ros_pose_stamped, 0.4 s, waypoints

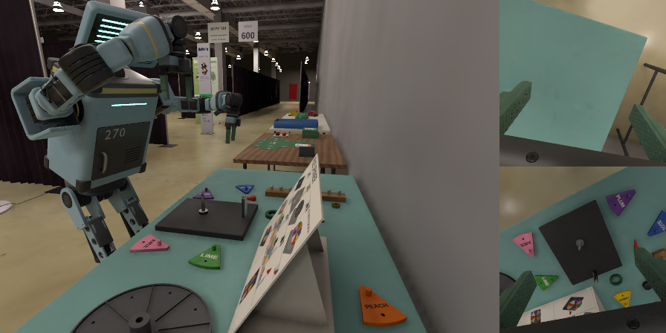R 430 -41 423, 1 0 -100, 0 100 0, 110. L 361 442 188, -8 -7 -99, -27 96 -5, 110. Base. Camera 1050 -798 433, -41 87 -27, 91 42 0
right_pose: {position: {x: 0.4301, y: -0.0411, z: 0.4227}, orientation: {x: -0.001, y: 1.000, z: 0.002, w: 0.004}}
right_gripper: {position: 0.1100}
left_pose: {position: {x: 0.3605, y: 0.4423, z: 0.1881}, orientation: {x: 0.135, y: -0.989, z: 0.031, w: 0.044}}
left_gripper: {position: 0.1100}
base: {forward: 0.0000, left: 0.0000, turn_left: 0.000}

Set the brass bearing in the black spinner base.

right_pose: {position: {x: 0.4309, y: -0.0419, z: 0.4174}, orientation: {x: 0.000, y: 1.000, z: 0.001, w: 0.001}}
left_pose: {position: {x: 0.3766, y: 0.3778, z: 0.1661}, orientation: {x: 0.062, y: -0.997, z: 0.022, w: 0.031}}
base: {forward: -0.0001, left: 0.0000, turn_left: 0.000}
